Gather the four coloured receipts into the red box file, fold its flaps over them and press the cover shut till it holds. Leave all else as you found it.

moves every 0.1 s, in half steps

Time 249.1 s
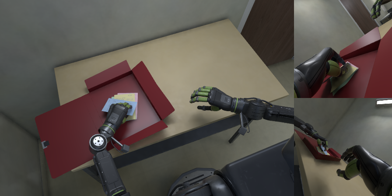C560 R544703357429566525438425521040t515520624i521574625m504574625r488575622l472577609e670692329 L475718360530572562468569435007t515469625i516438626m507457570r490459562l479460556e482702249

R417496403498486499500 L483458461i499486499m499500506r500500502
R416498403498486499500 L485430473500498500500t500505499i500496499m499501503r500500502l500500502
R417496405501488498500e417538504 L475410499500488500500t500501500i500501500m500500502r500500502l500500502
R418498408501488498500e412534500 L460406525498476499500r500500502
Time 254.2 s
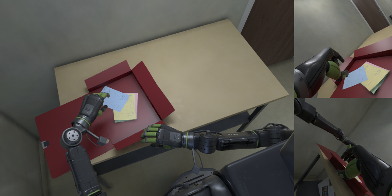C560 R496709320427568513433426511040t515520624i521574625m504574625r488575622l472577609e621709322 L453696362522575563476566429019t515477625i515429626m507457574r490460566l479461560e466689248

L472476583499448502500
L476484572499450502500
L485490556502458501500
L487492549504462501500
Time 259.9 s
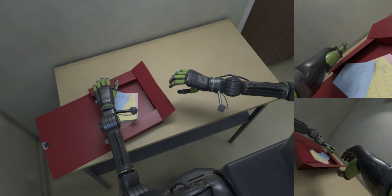C560 R525696375429569518433427516040t515519624i521574625m504574625r488575622l472577609e651682354 L450716385482579559522561424000t565405580i523420605m505416611r487422606l469431591e486704267

L502414501
L502428501m499499500
L503450499
L501476498
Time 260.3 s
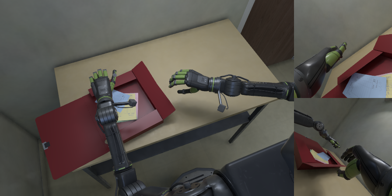C560 R525696375429569518433427516040t515519624i521574625m504574625r488575622l472577609e651682354 L450702385483579559522561424000t565405580i523420605m505416611r487422606l469431591e483702269

L501492498
hold
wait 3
R501498496
hold
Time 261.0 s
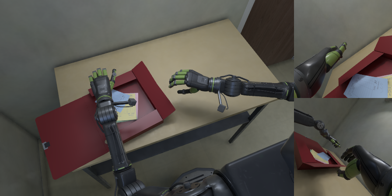C560 R525696374429569518433427516040t515519624i521574625m504574625r488575622l472577609e651682354 L450701385483579559522561424000t565405580i523420605m504416611r487422606l469431591e483702269

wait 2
Lt500501501i500499502
Lt509514510i499495510m500508497r500503499
Lt509544529i496487518m500522490r500515494l501506498
Lt487573541i493480516m501533477r502530481l504519491
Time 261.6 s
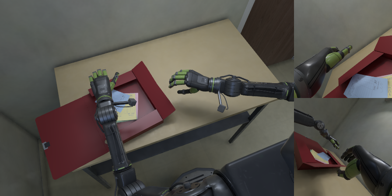C560 R525696374429569518433427516040t515519624i521574625m504574625r488575622l472577609e651682354 L450701385483579559522561424000t575432599i520408620m504432605r487432602l470435589e483702269

Lt446589533m502531472r503531470l508526479
Lt448564516m501517478r503521469l506521475
Lt463536500i499496499l505510482
Lt486514497m500502493l504502490
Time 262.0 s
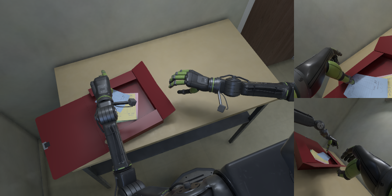C560 R525696374429569518433427516040t515519624i521574625m504574625r488575622l472577609e651682354 L450701385483579559522561424069t520509624i516395624m506455578r490459568l476461563e483702269

Lt493505498r500501497l503501495
hold
hold
hold
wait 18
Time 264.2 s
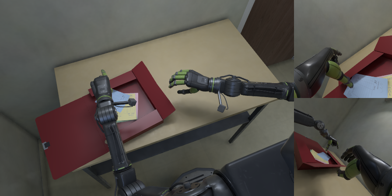C560 R525696374429569518433427516040t515519624i521574625m504574625r488575622l472577609e651682354 L450701385483579559522561424072t515512623i516394624m506456575r490460566l479461560e483702269

R484514513500506500500 L495498474503494503500t499486502i499516502e517512485
R465532529498512499500 L486502447506488507500t499485502i499517502
R451548539499516497500 L479506421509484510500t500487501i500515501
R444552540501516498500 L472506406510480513500i500511500
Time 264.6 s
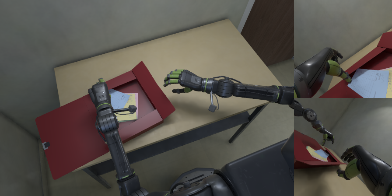C560 R518702380431569522434428521040t515519624i521574625m504574625r488575622l472577609e642688352 L447702375475576560525565428050t515498626i515411626m506456575r490460566l479461560e488706261

R440538515501512498500 L469506398510478513500i500510500
R442516490 L470506396510476513500t500498498i500511500
R449486476500504500500e449510493 L470506396511476515500t500491500i500511500
R456466474 L470508396511476515500t500489500i500505500
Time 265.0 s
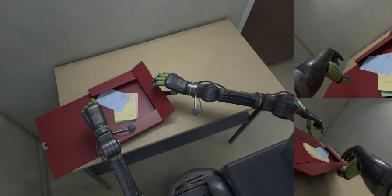C560 R506707381434570526435429525040t515519624i521574625m504574625r488575622l472577609e629693348 L439703353458568560530573439038t515493625i515424626m506457575r490460566l479461560e499710244

R456454474 L470508396512476513500t500489500i500506500
R454460474 L469508398512476513500t500490500
R450472470 L467508397511476515500t500501500
R448490469 L468508395511476515500t500496499i500507498m500500498r500499499l500500499
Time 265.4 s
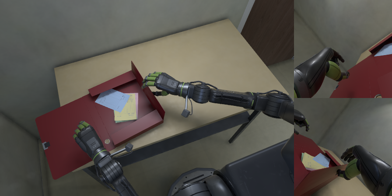C560 R495699375434570526435429525040t515519624i521574625m504574625r488575622l472577609e619692349 L431705330441557557532581451024t515481625i515429626m506457575r490460566l479461560e512711233

R450510470 L468508395512476513500t500495500i500500499m501500500r500499500l500499500
R455526472 L467508397510476513500t500495499i500503499
R471532480 L467506397510476513500t500493499i500505499m500500498r500500498l500500498
R488530491 L467506397512474513500t500491498i501510498m500500497r500500497l501500497
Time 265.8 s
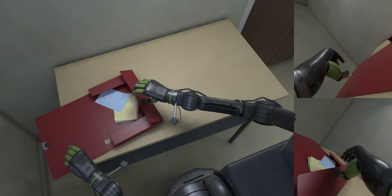C560 R485704369434570526435429525040t515519624i521574625m504574625r488575622l472577609e609696342 L422707307427547549531588463017t515476624i515434624m507457574r490459565l479460559e522709226

R501522498 L468510400512474513500t500500501i500496501m499500501r500500501l500501500
R504516501 L469514404511476515500r500500502l500500502
R506510502 L475524426508482512500l500500502
R504510501 L480538452506488507500t500502500
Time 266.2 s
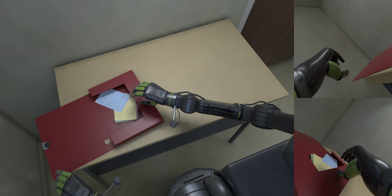C560 R485708369433570526435428525040t515519624i521574625m504574625r488575622l472577609e609698340 L415710287415536540528593475018t515476625i516430625m506457574r490460566l478461559e527709226

L486546475503492503500
L492550493501494503500
L497548503
Rt501498501 L500540506
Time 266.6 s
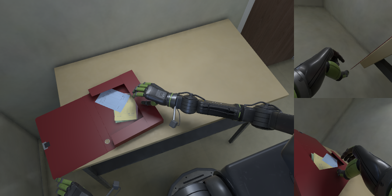C560 R485709369433570526435428525038t515521624i521574625m504574625r488575622l472577609e609698339 L413721284413533537527594478019t515477624i515430625m506457575r490460566l478461559e526710229

Rt501497501 L500522504
hold
Rt500496501
hold
Rt500495500 L499498502
